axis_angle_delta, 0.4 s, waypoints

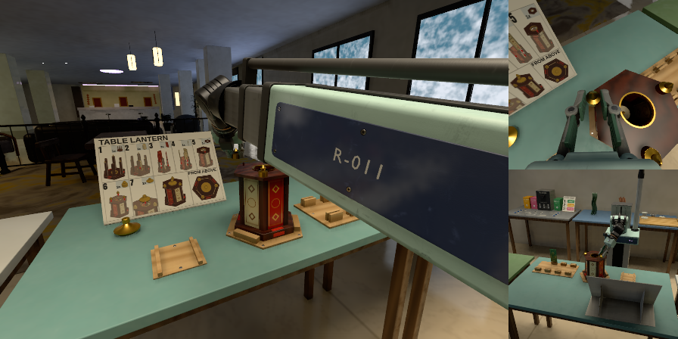R 744 -36 234, 64 -40 -66, -54 -84 0, 24. Camera 102 209 365, 87 -42 -26, -43 -90 -2

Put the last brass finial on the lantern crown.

position: 0.3 -2.5 -1.3; rotation: -0.51 -0.77 0.38 5.9; gripper: 1.5
